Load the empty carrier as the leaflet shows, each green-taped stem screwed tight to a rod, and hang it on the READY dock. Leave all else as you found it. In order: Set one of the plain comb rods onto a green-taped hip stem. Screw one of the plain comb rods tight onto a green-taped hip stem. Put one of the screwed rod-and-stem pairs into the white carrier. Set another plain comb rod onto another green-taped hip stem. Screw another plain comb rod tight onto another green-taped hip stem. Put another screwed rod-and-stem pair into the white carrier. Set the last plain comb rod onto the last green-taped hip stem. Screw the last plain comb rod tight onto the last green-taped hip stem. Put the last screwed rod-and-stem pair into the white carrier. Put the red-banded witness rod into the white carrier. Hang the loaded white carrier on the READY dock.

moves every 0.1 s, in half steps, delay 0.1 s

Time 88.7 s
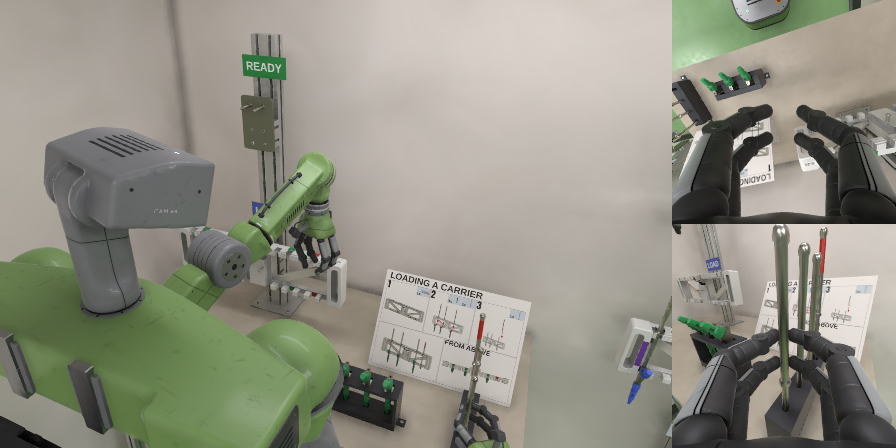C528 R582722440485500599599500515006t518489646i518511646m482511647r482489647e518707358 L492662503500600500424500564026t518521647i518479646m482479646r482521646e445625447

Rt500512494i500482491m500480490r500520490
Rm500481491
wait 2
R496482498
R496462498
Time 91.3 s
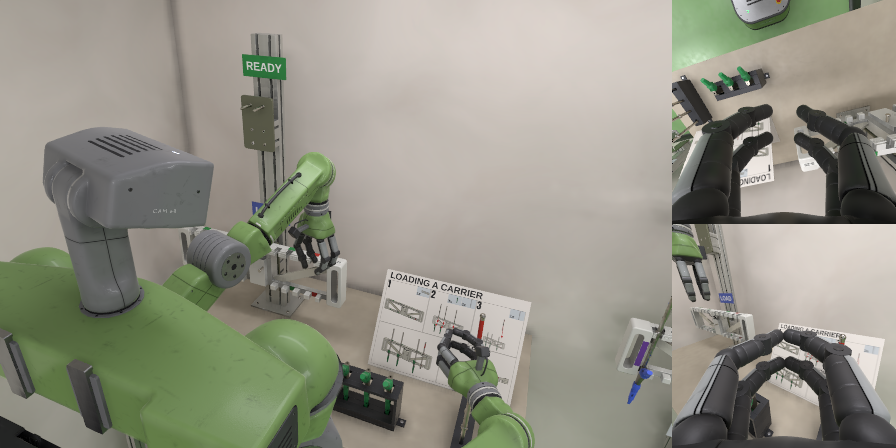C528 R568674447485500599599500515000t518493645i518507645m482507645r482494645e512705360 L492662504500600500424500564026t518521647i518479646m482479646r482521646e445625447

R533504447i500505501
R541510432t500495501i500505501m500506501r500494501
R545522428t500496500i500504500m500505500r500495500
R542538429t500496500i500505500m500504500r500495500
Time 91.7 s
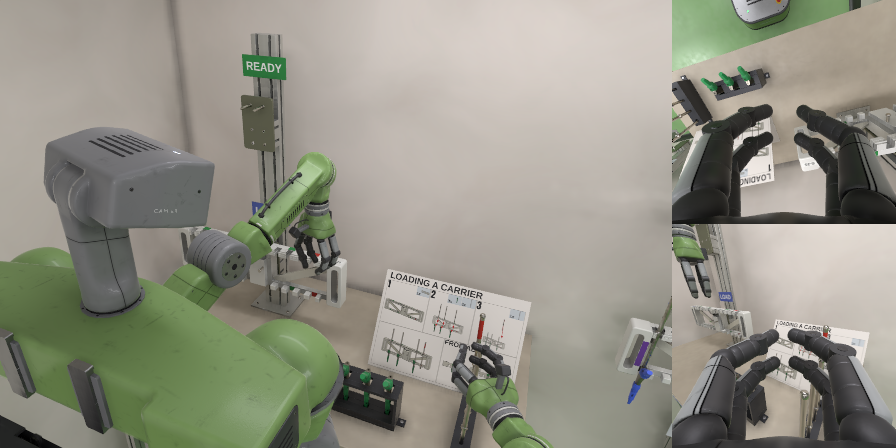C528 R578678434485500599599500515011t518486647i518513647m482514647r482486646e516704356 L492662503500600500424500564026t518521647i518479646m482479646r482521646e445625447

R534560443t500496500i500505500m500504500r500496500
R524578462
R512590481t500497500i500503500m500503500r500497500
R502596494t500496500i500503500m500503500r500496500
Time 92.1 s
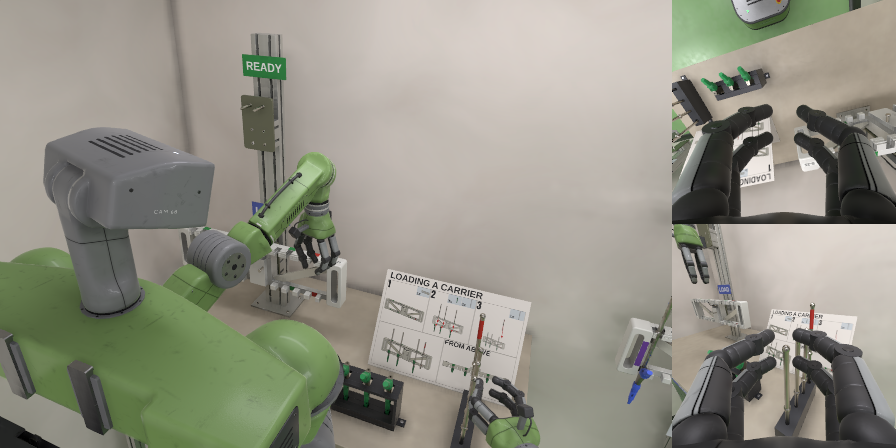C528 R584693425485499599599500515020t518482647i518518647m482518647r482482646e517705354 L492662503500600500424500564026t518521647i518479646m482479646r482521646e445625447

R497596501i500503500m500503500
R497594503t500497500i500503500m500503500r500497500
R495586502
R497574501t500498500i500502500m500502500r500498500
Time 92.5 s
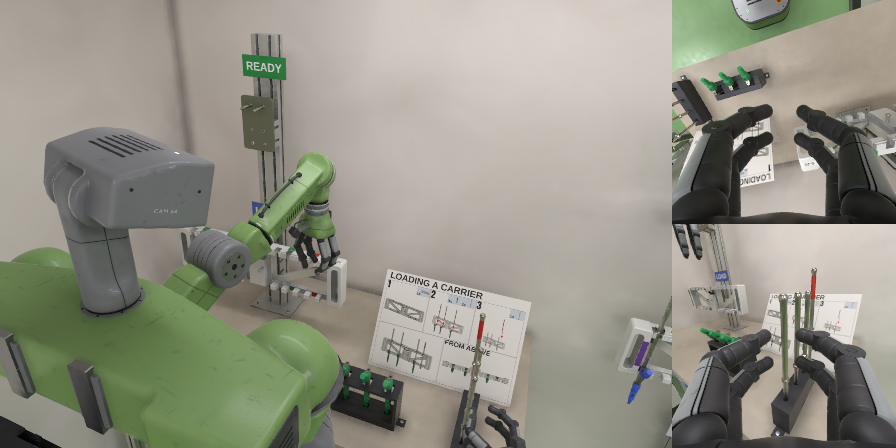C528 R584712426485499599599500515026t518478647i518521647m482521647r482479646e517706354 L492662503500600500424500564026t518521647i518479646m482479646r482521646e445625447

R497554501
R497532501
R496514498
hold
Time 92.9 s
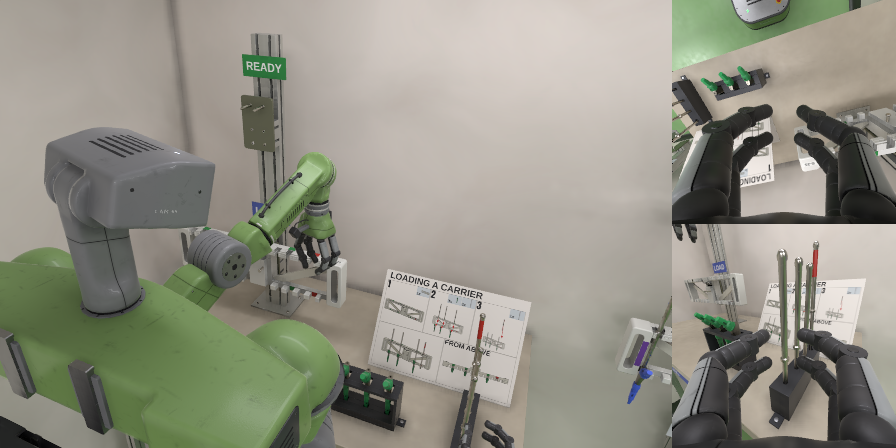C528 R584722426485499599599500515030t518477647i518523647m482523647r482477646e518707354 L492662503500600500424500564026t518521647i518479646m482479646r482521646e445625447

hold
hold
R496498509
R493498521t500502500i500498500m500498500r500502500
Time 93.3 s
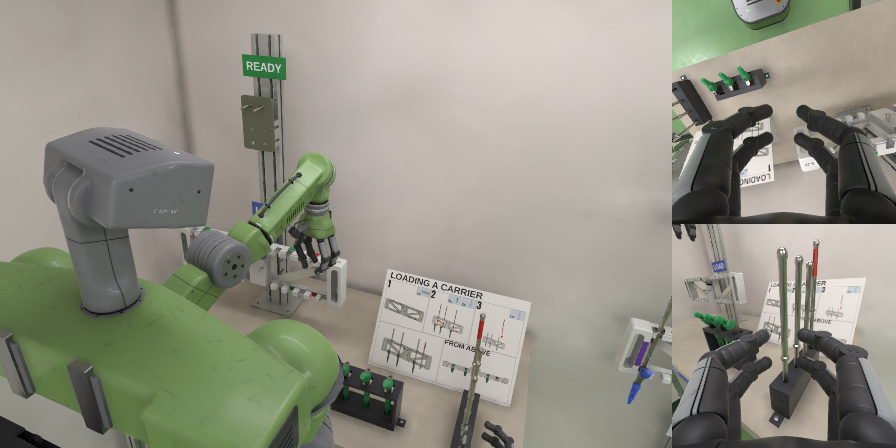C528 R584722427485500599599500515030t518477647i518523647m482523647r482477646e518707354 L492662503500600500424500564026t518521647i518479646m482479646r482521646e445625447

R491498533t500504499i500495499m500494499r500505499
R492496536t500502500i500498500m500497500r500502500
R491496531t500502499i500497499m500496499r500503499
R493498521t500506498i500491497m500491497r500509497
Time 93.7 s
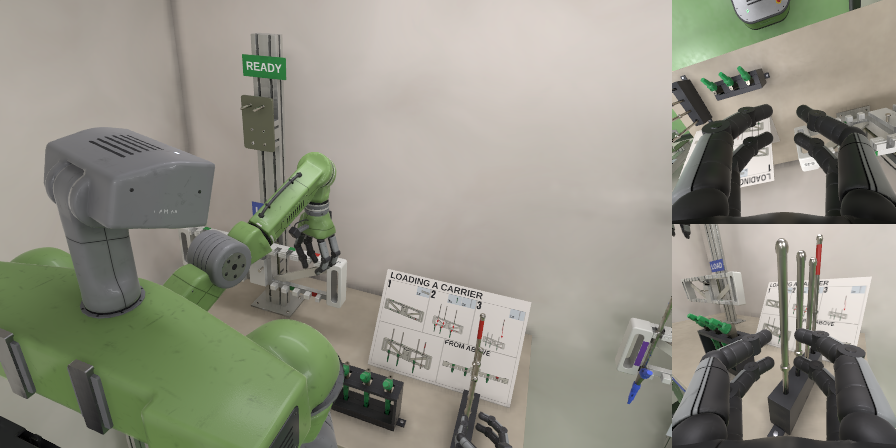C528 R583722433485500599599500515024t518480646i518520646m482519646r482480646e518707356 L492662503500600500424500564026t518521647i518479646m482479646r482521646e445625447

R495498511t500501500i500498500m500498500r500501500
Rt500503500i500495499m500495499r500505499
Rt500497502i500505502m500506502r500496502
Rt500498501m500505501
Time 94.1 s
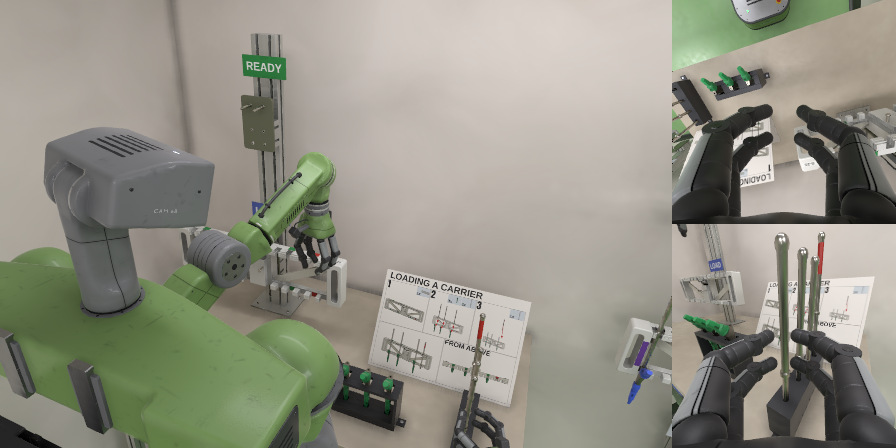C528 R582722435485500599599500515016t518483646i518515645m482514645r482484645e518707357 L492662503500600500424500564026t518521647i518479646m482479646r482521646e445625447

hold
R497498507
R496498516t500501500
R495498517t500501500
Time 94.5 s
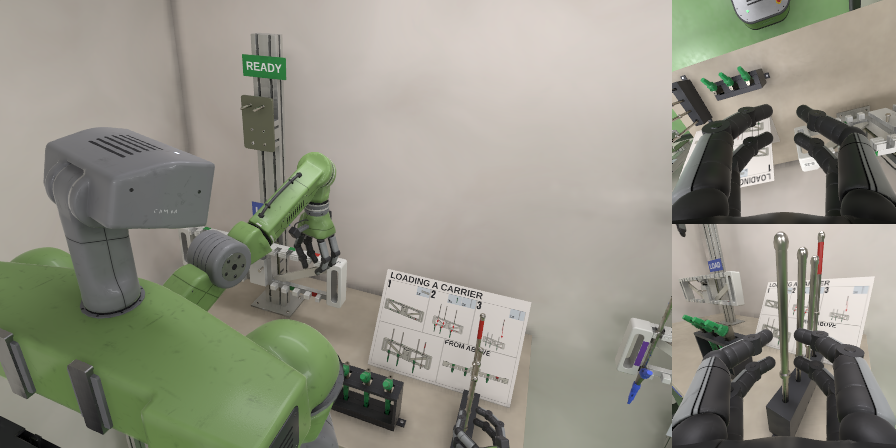C528 R582722437485500599599500515023t518480647i518519647m482519646r482481646e518706357 L492662503500600500424500564026t518521647i518479646m482479646r482521646e445625447

R495498513
R495498507
hold
hold
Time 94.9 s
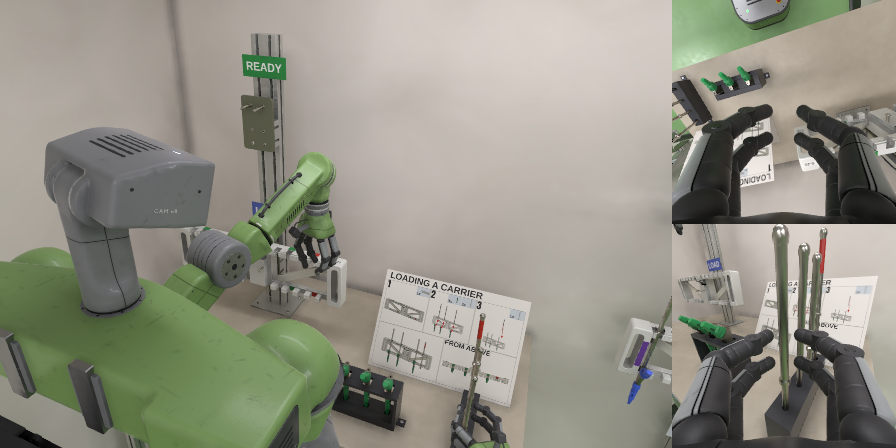C528 R582722439485500599599500515022t518481647i518519647m482519646r482481646e518706358 L492662503500600500424500564026t518521647i518479646m482479646r482521646e445625447

Rt500503500i500497500m500498500r500502500
Rt500505500i500495500m500495500r500505500
Rt500505500
Rt500505500i500495500m500495500r500505500
Rt500505500i500495500m500495500r500505500
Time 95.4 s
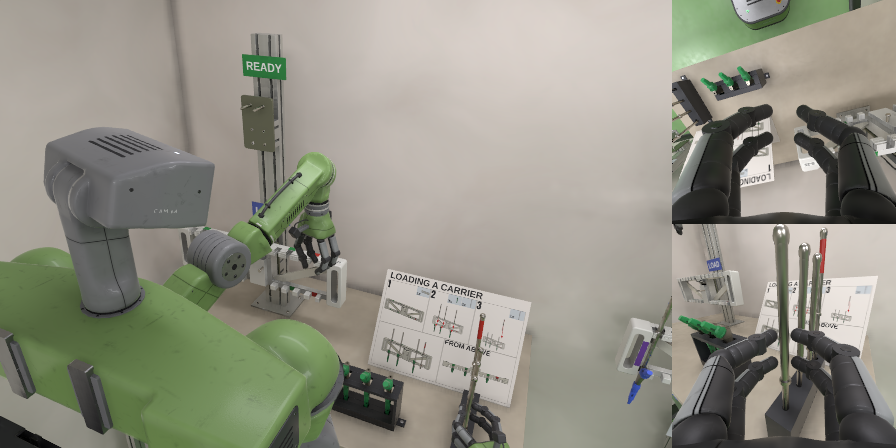C528 R582722439485500599599500515012t518487647i518515647m482515646r482486646e518706358 L492662503500600500424500564026t518521647i518479646m482479646r482521646e445625447

Rt500505500i500495500m500495500r500505500
Rt501500500i500499500m500495500r500505500
Rt500502499i500497499m500498499r500502499
Rt500507497i500490496m500491496r500508496
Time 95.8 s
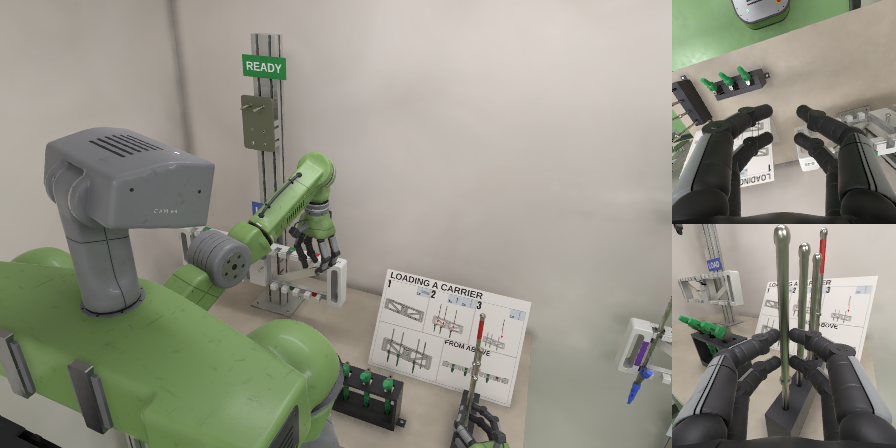C528 R582722439485500599599500515009t519488647i518513647m482513647r482488647e518706358 L492662503500600500424500564026t518521647i518479646m482479646r482521646e445625447

Rt500513494i500483492m500484492r500516492
Rt500515493i500479490m500480490r500520490
Rr500519491
hold
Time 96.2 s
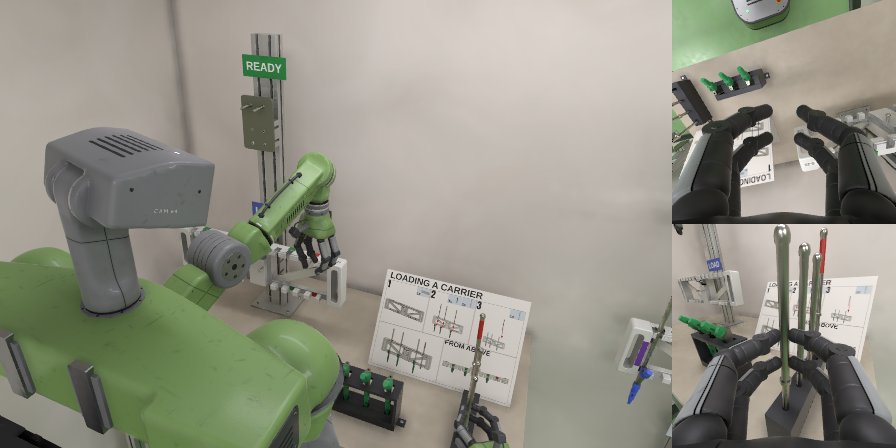C528 R582722439485500599599500515005t518490646i518512646m482512646r482490646e518706358 L492662503500600500424500564026t518521647i518479646m482479646r482521646e445625447

Rr500518492
hold
R498494499
R498480499
R498464499
R496442498
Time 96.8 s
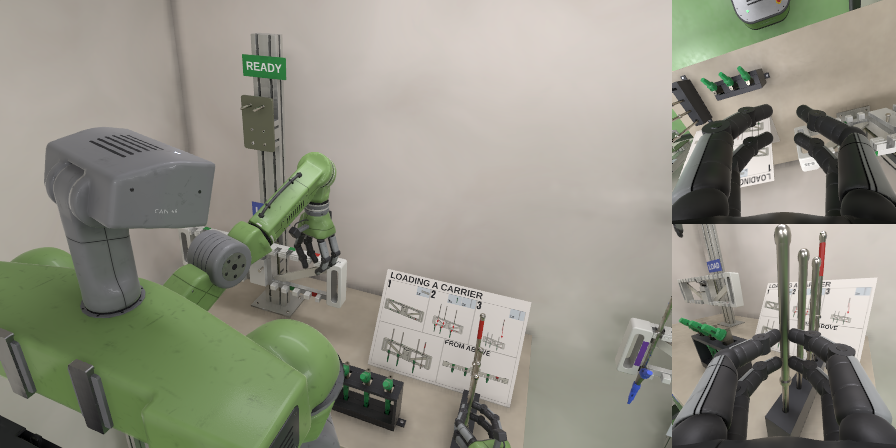C528 R582719439485500599599500515005t518490646i518512646m482511646r482490646e517706358 L492662503500600500424500564026t518521647i518479646m482479646r482521646e445625447

R496426498
R496414498
R496410498
R493400501
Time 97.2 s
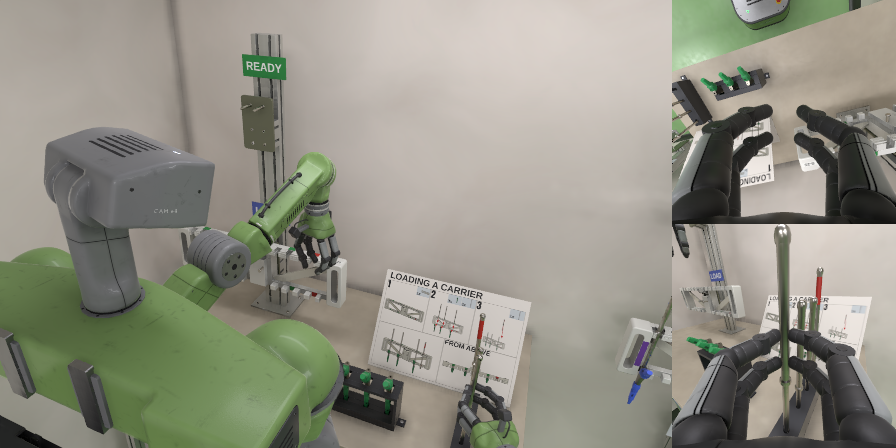C528 R582702439485500599599500515005t518490646i518512646m482512646r482490646e516706358 L492662503500600500424500564026t518521647i518479646m482479646r482521646e445625447

R484394507
R469396517
R453406526
R435422538
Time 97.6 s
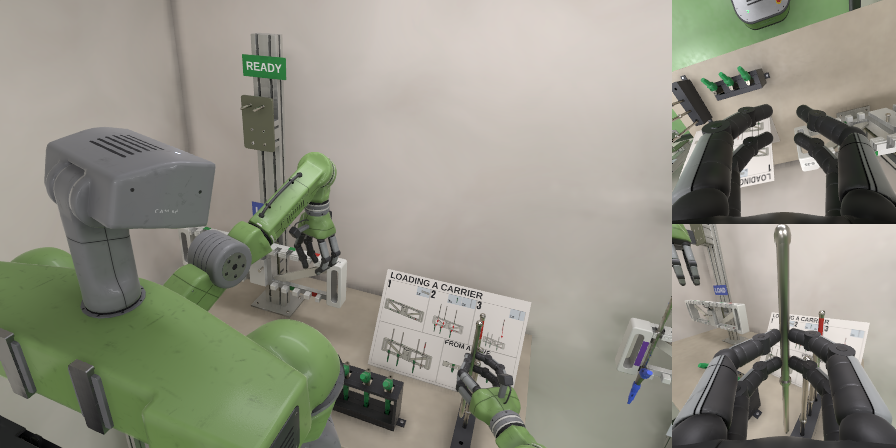C528 R578683442485500599599500515005t518490646i518512646m482512646r482490646e516704358 L492662503500600500424500564026t518521647i518479646m482479646r482521646e445625447

R420442547
R411466554
R405482556
R404492555
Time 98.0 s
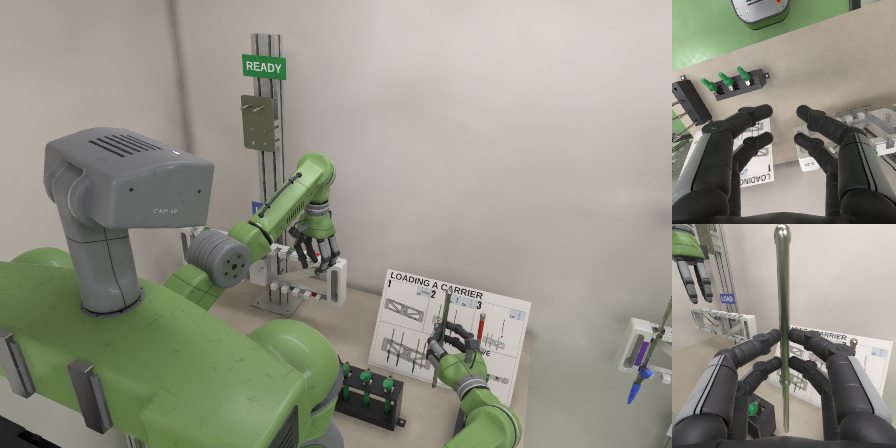C528 R559673454485500599599500515005t518490646i518512646m482512646r482490646e506706360 L492662503500600500424500564026t518521647i518479646m482479646r482521646e445625447

R404496555
R403500557
R405500558e467510497
R405500558e473508497
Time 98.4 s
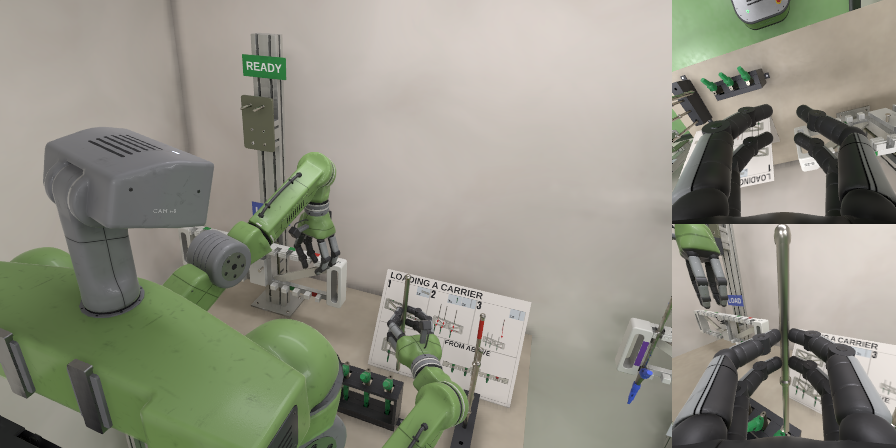C528 R541672465485500599599500515005t518490646i518512646m482512646r482490646e498707358 L492662503500600500424500564026t518521647i518479646m482479646r482521646e445625447

R406500554e477504499
R417504548e483502499
R429512540e487502499
R443520533e489502500
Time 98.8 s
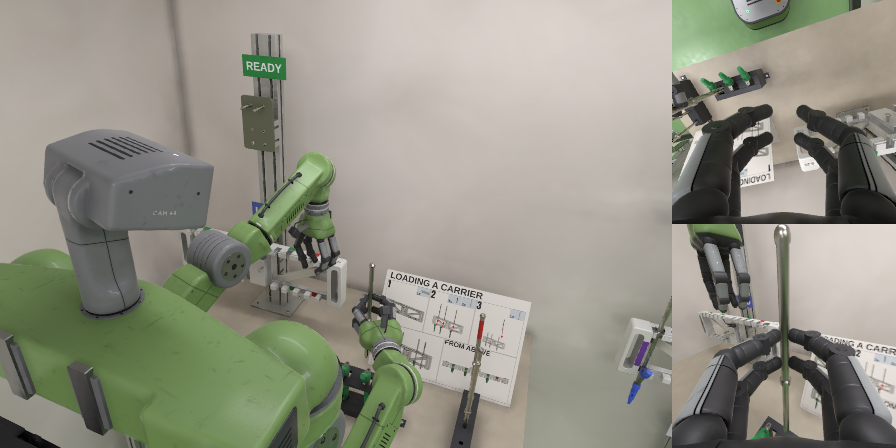C528 R521673477485500599599500515005t518490646i518512646m482512646r482490646e492708357 L492662503500600500424500564026t518521647i518479646m482479646r482521646e445625447

R455524525e492502499
R466524519
R475520513
R486512507
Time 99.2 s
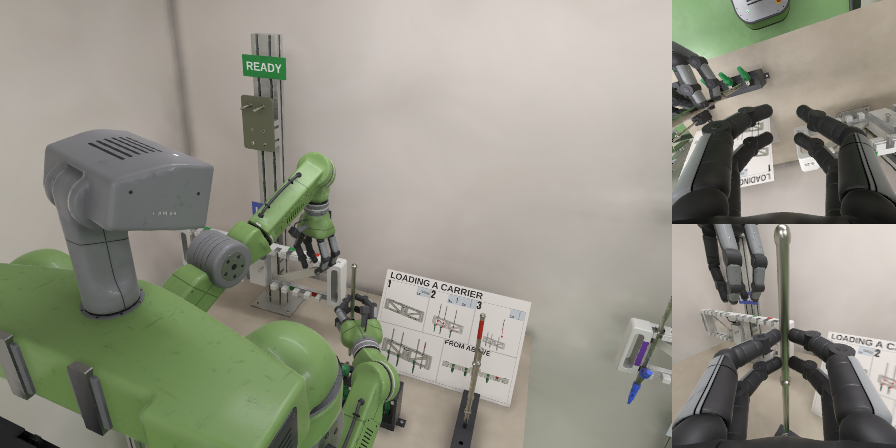C528 R514678482485500599599500515005t518490646i518512646m482512646r482490646e491709356 L492662503500600500424500564026t518521647i518479646m482479646r482521646e445625447

hold
hold
hold
R497506497 L500498496500496500500
R499514497 L500498494500490500500
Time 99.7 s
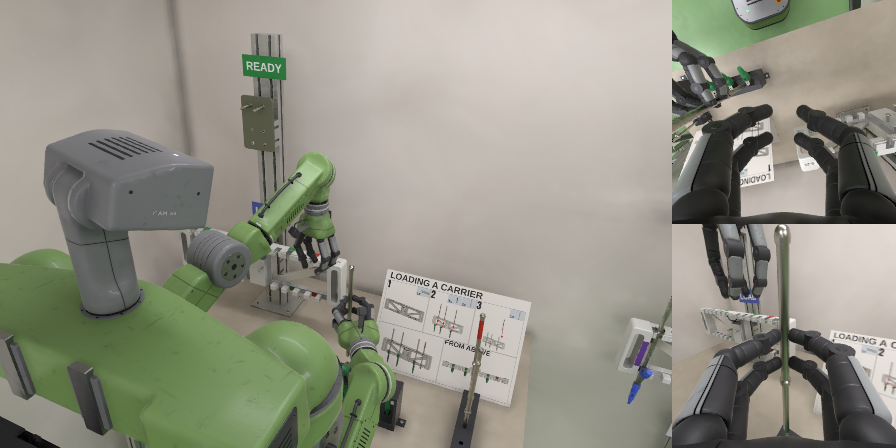C528 R513679482485500599599500515005t518490646i518512646m482512646r482490646e491709356 L492662503500600500423500564026t518521647i518479646m482479646r482521646e445625447

R499516497501500498500 L503498493500482500500
R499514497 L505498493500474500500
R496512498e500500500 L508498492500466500500e506502500
R498508499e499502502 L511498489500460500500
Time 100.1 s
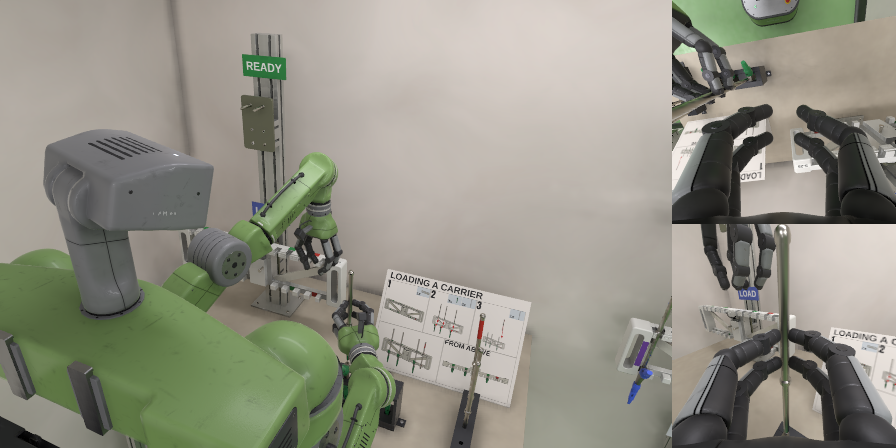C528 R513683482485500599599499515005t518490646i518512646m482512646r482490646e490709355 L493662503500600500414500552026t518521647i518479646m482479646r482521646e446624447

R498504499 L514500488500454500500
R499504497e501500503 L514498486503446499500e510500496
R497506497 L517498485503440499500e512506496
R497506497 L518498483500436500500e513500499
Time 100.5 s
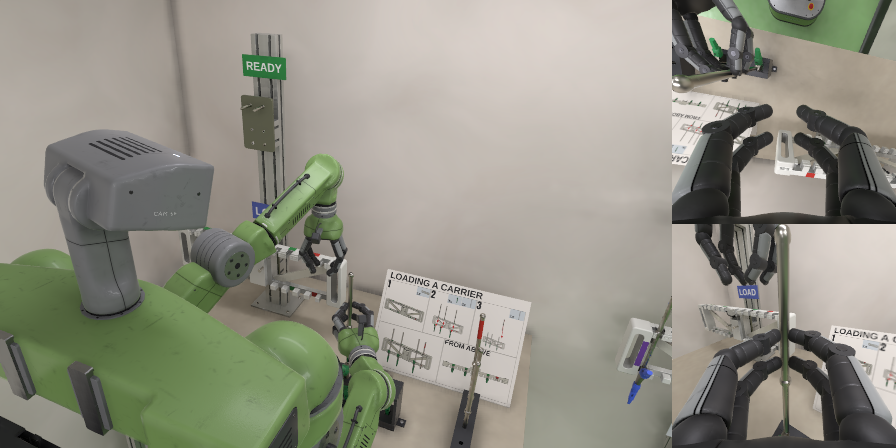C528 R513684482485500599599499515005t518490646i518512646m482512646r482490646e490710355 L497662501500600500402500517026t518521647i518479646m482479646r482521646e447623446

R497502501 L518498483500438500500e513498499
L516498487501442498500e512496498
L514500488501450498500e509498499
R494500498 L512498488500458500500e509500499
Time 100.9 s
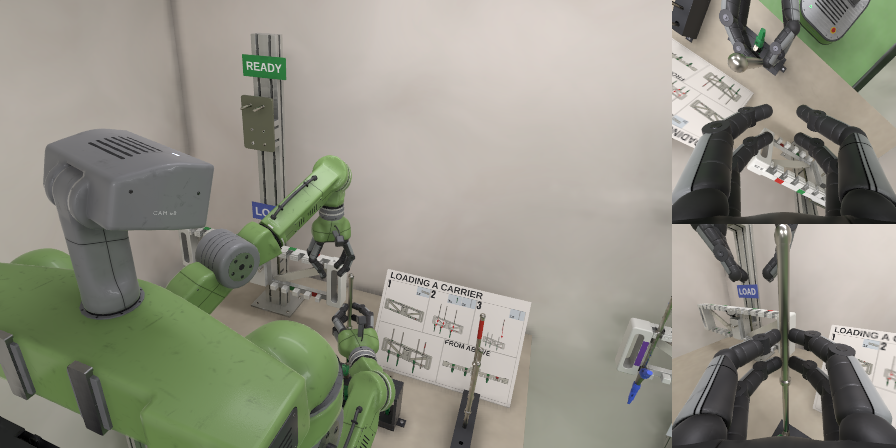C528 R513685483485499599599499515005t518490646i518512646m482511646r482490646e490709355 L502662498500600500405500470026t518521647i518479646m482479646r482521646e450623444

L512500481500464500500e510502496
R495500496 L515502474500468500500e510506491
R498500495 L517502470500474500500e511510489
R500500494 L516502472501482498500
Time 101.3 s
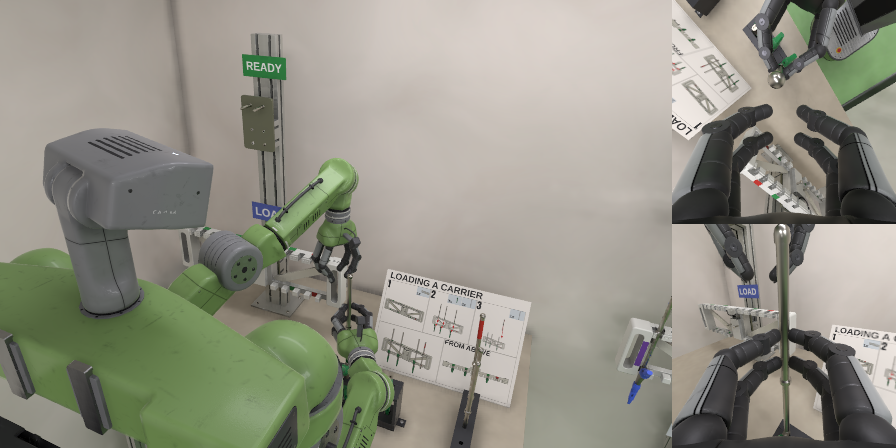C528 R513685482485499599599499515005t518490646i518512646m482512646r482490646e490710354 L505663494500600500415500448026t518521647i518479646m482479646r482521646e452624442

R502500496 L515502474501490498500
R501500498 L514500476500496500500
R500500500 L514498477
R499500502 L513498479500496500500t500497500i500502500m500502500r500498500
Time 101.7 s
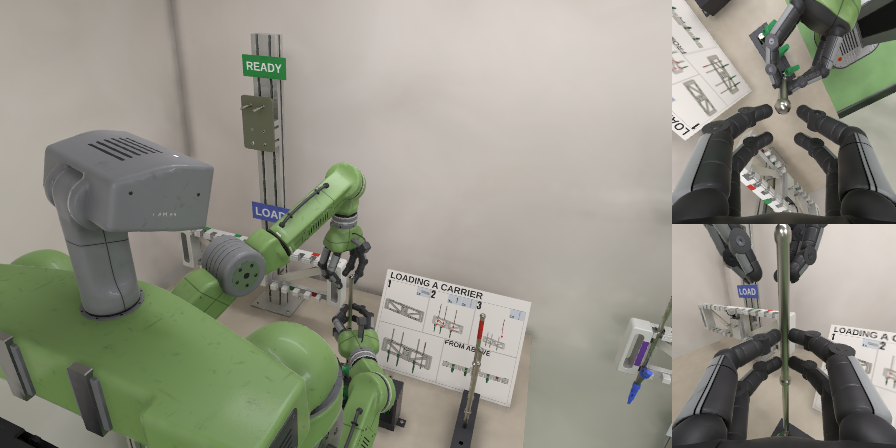C528 R513685482485499599599499515005t518490646i518512646m482511646r482490646e490710354 L509663489500600500417500444026t518521647i518479646m482479646r482521646e454625440

R497500503e502498505 L503498486500476500500t500497499i500503499m500503499r500497499e504502495
L493498491500452500500t500493498i500509498m500509498r500491498e499506497
Re501500503 L489498491500432500500t500499500i500501500m500501500r500499500e495506496
R494500498e501498503 L488500486500420500500t500496499i500505499m500505499r500495499e493506495
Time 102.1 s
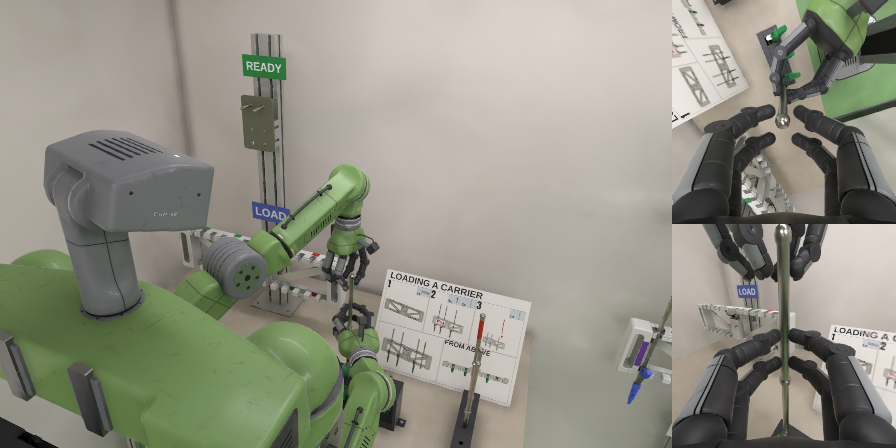C528 R514685482485499599599499515005t518490646i518512646m482511646r482490646e490710355 L510663487500600500433500425016t518516646i518484645m482484645r482516645e454625439

Re500496500 L491498485501414498500t500502501i500498501m500498501r500502501e494504493
L493500484500412500500r500502501e494502493
L495498485498410499500e498504495
Re501502503 L497498486500412500500e500506496
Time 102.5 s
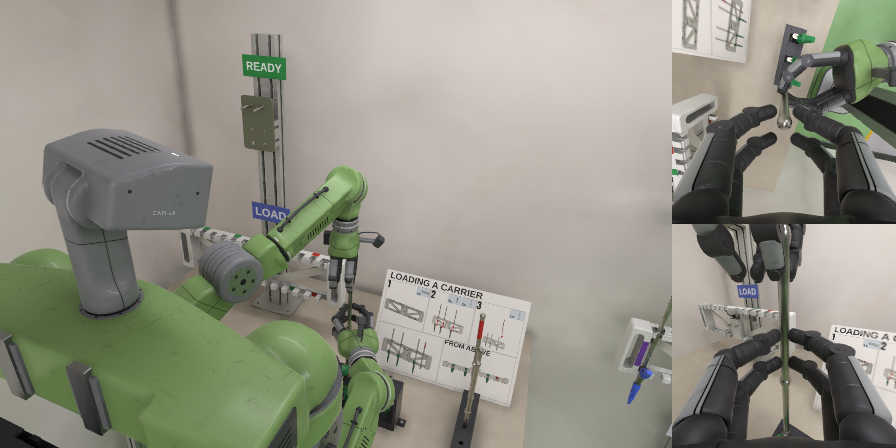C528 R513685482485499599599499515005t518490646i518512646m482512646r482490646e490709354 L509663484500600500499500400018t518517646i518483646m482483646r482517646e453626436

L499500487500424500500e500502496
L500500489500440500500e500494496
Rt499513494i501479490m501481491r501518491 L499500493500464500500e501494498
hold
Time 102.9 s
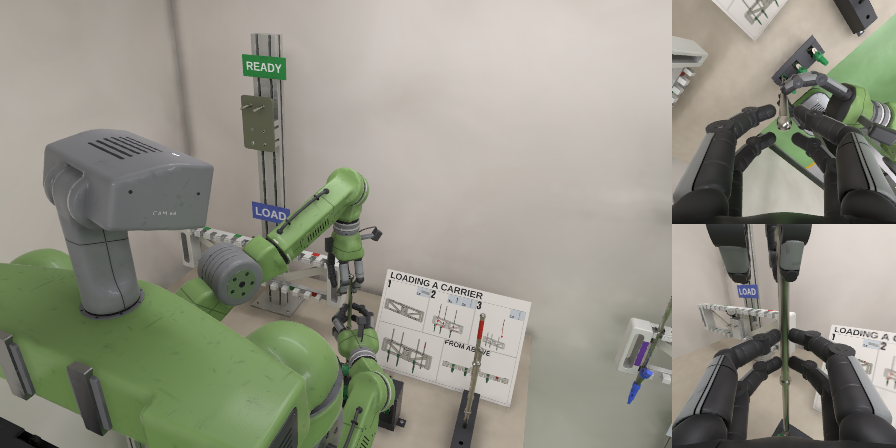C528 R513685482485499599599499515005t518490646i518512646m482512646r482490646e490709354 L509663482500600500542500409018t518518647i518483646m482483646r482517646e453625435

hold
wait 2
L496498500
hold
hold
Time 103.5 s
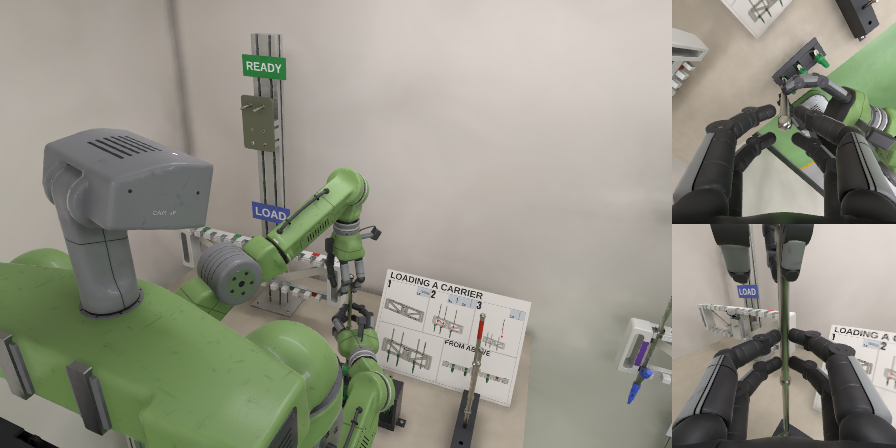C528 R513685482485499599599499515005t518490646i518512646m482512646r482490646e490709354 L509663482500600500542500409018t518518647i518483646m482483646r482517646e453625435

hold
L497498497t500495500i500504500m500504500r500495500
L498496495
Lt500495500
Lt500495500i500504500m500504500r500495500
L496500498t500495500i500504500m500504500r500495500
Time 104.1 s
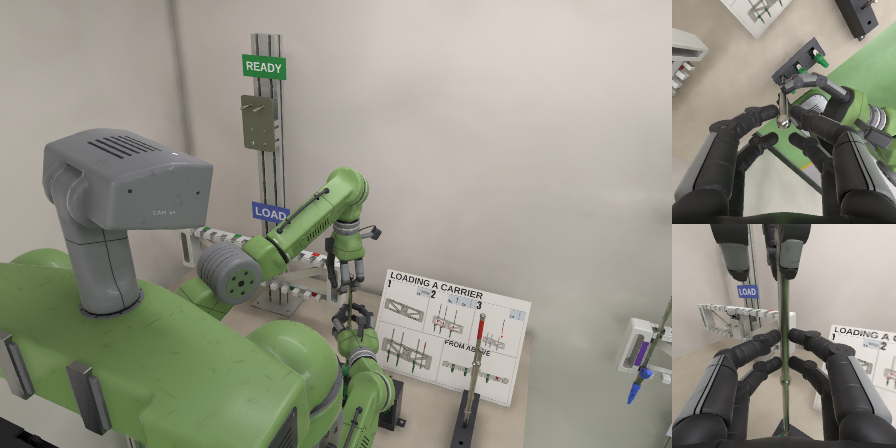C528 R513685482485499599599499515005t518490646i518512646m482512646r482490646e490709354 L509663481500600500542500409011t518513647i518486646m482486646r482513646e453625435

Rt500509496i501484493m501485494r501513494 Lt500497500i500499500r500495500
Rt500503499i500494498m500495498r500505498 Lt500501500i500499500m500504501r500495500
Rt500499500i500501500m500501500r500499500 Lm500504500r500495500
Rt500499500i500501500m500501500r500499500 Lm500505500
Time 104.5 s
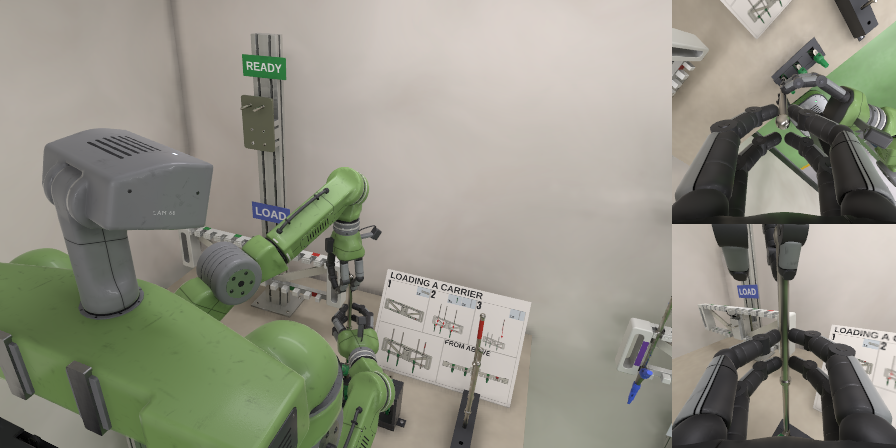C528 R513685482485499599599499515006t518490646i518512647m482512646r482490646e490709354 L509663481500600500542500409009t518511647i518486647m482490646r482508647e453625435

Rt500498500i500502500m500502500r500499500 Lt500496499i500504499m500503499r500497499
Rt500498500i500502500m500502500r500498500 Lt500491497i500510497m500509496r500492496
Rt500495500i500504500m500504500r500495500 Lt500488495i500516493m500514492r500485492
Lt500488494i500517492m500516491r500484491
